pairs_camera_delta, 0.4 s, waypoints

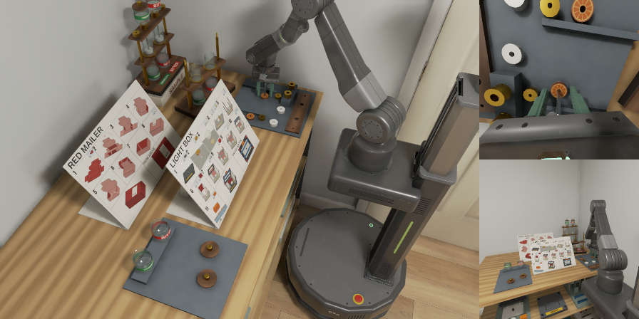R 106 -282 1731, 0 66 75, -99 -9 8, 41. Base. Camera 1165, 0 -65 -76

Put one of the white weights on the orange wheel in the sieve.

position x=+22 y=-18 z=-65 rotation rx=-0.1 ry=-2.1 rz=-2.4
